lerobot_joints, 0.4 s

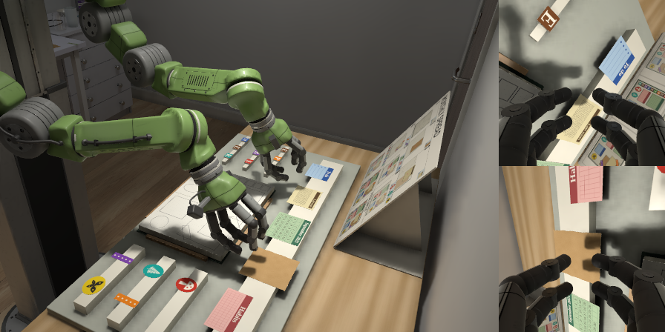R joints -16 -11 48 66 147 82 -7, 615 -86 87, 57 0 -82, -82 0 -57, 22, tips 18 -19 146, 18 19 146, -18 19 146, -18 -19 146. L joints -11 -12 61 52 127 98 20, 591 200 90, 38 32 -87, 67 56 50, 22, tips 18 19 147, 18 -19 146, -18 -19 146, -18 19 146. Torso joints 751. Base. Camera 868 -663 657, -35 77 -53, 90 43 5
{"right_j1.pos": -15.8, "right_j2.pos": -10.8, "right_j3.pos": 48.1, "right_j4.pos": 65.8, "right_j5.pos": 147.2, "right_j6.pos": 82.0, "right_j7.pos": -7.4, "right_grip.pos": 18, "right_thumb_x.pos": 18.4, "right_thumb_y.pos": -19.4, "right_thumb_z.pos": 146.5, "right_index_x.pos": 18.4, "right_index_y.pos": 19.0, "right_index_z.pos": 146.3, "right_middle_x.pos": -18.4, "right_middle_y.pos": 19.0, "right_middle_z.pos": 146.3, "right_ring_x.pos": -18.4, "right_ring_y.pos": -19.1, "right_ring_z.pos": 146.3, "left_j1.pos": -10.8, "left_j2.pos": -12.3, "left_j3.pos": 61.1, "left_j4.pos": 51.8, "left_j5.pos": 127.1, "left_j6.pos": 97.8, "left_j7.pos": 20.4, "left_grip.pos": 18, "left_thumb_x.pos": 18.4, "left_thumb_y.pos": 19.0, "left_thumb_z.pos": 146.7, "left_index_x.pos": 18.4, "left_index_y.pos": -19.1, "left_index_z.pos": 146.5, "left_middle_x.pos": -18.4, "left_middle_y.pos": -19.1, "left_middle_z.pos": 146.5, "left_ring_x.pos": -18.4, "left_ring_y.pos": 19.1, "left_ring_z.pos": 146.5, "t1.pos": 750.9, "forward.pos": 0.0, "left.pos": 0.0, "turn_left.pos": 0.0}

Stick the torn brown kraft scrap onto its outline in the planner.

{"right_j1.pos": -15.8, "right_j2.pos": -10.8, "right_j3.pos": 48.1, "right_j4.pos": 65.8, "right_j5.pos": 147.1, "right_j6.pos": 82.0, "right_j7.pos": -7.4, "right_grip.pos": 18, "right_thumb_x.pos": 18.4, "right_thumb_y.pos": -19.2, "right_thumb_z.pos": 146.3, "right_index_x.pos": 18.4, "right_index_y.pos": 18.8, "right_index_z.pos": 146.3, "right_middle_x.pos": -18.4, "right_middle_y.pos": 18.8, "right_middle_z.pos": 146.3, "right_ring_x.pos": -18.4, "right_ring_y.pos": -18.8, "right_ring_z.pos": 146.3, "left_j1.pos": -8.6, "left_j2.pos": -17.1, "left_j3.pos": 61.2, "left_j4.pos": 56.8, "left_j5.pos": 138.0, "left_j6.pos": 86.9, "left_j7.pos": 6.6, "left_grip.pos": 18, "left_thumb_x.pos": 18.4, "left_thumb_y.pos": 18.9, "left_thumb_z.pos": 146.7, "left_index_x.pos": 18.4, "left_index_y.pos": -19.5, "left_index_z.pos": 146.7, "left_middle_x.pos": -18.4, "left_middle_y.pos": -19.5, "left_middle_z.pos": 146.7, "left_ring_x.pos": -18.4, "left_ring_y.pos": 19.5, "left_ring_z.pos": 146.8, "t1.pos": 750.9, "forward.pos": 0.0, "left.pos": 0.0, "turn_left.pos": 0.0}
